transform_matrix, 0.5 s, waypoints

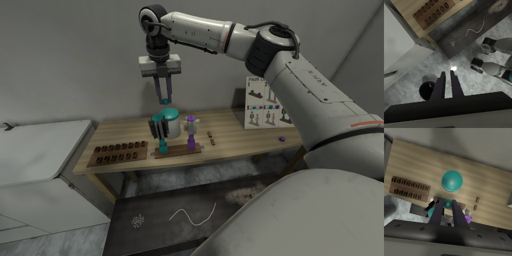R 605 -245 262, 17 -6 -98, -32 -95 1, 26. L 441 268 268, 6 -8 -100, -81 -59 0, 15. Base. Head -35 40. Camera 139 -49 524, 62 -44 -64, -58 -81 0
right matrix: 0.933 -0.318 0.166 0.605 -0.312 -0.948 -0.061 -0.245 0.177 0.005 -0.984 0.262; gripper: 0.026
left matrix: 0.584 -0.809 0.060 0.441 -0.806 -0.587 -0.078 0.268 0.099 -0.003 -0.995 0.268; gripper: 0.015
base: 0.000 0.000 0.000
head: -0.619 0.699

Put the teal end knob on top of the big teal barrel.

right matrix: 0.942 -0.291 0.168 0.602 -0.286 -0.957 -0.052 -0.197 0.175 0.001 -0.984 0.252; gripper: 0.000
left matrix: 0.580 -0.813 0.059 0.441 -0.809 -0.583 -0.075 0.268 0.095 -0.005 -0.995 0.268
